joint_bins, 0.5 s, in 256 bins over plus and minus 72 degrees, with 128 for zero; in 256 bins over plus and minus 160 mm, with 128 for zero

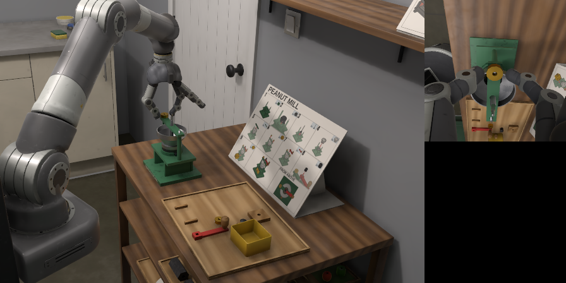R joints -22 43 4 69 -27 80 24, 677 277 198, 2 -1 -100, 94 -34 2, 33, tips 0 -29 176, 30 124 158, 0 27 178, -30 125 157. Torso joints 758. Camera -350 -863 855, 67 60 -45, 68 -73 4

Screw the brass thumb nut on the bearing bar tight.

140 129 147 129 116 128 35 54 128 128 128 128 128 128 128 128 128 128 128 128 128
